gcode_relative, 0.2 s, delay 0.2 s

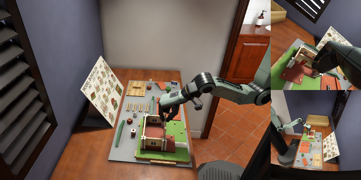R 508 225 169, 9 -1 -100, 99 8 9, 0, tips 20 46 148, 23 65 150, 8 54 76, -13 52 68. Base. Camera 419 915 809, 27 -78 -57, -95 -32 -1

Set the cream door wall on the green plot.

G91 G1 X-0.2 Y-0.1 Z-15.2 A-0.5 B0.5 C0.0 S0.0
